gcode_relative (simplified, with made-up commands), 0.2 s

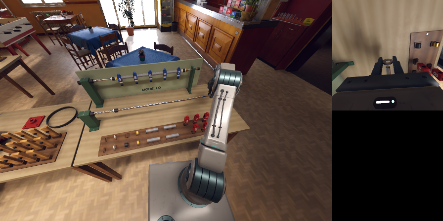R 659 -284 146, -1 0 -100, -99 -13 1, 28. Base. Camera 1 143 766, 65 -6 -76, -9 -100 0

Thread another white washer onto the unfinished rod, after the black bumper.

G91 G1 X1.3 Y0.5 Z-0.2 A0.0 B0.0 C0.0 S0.0
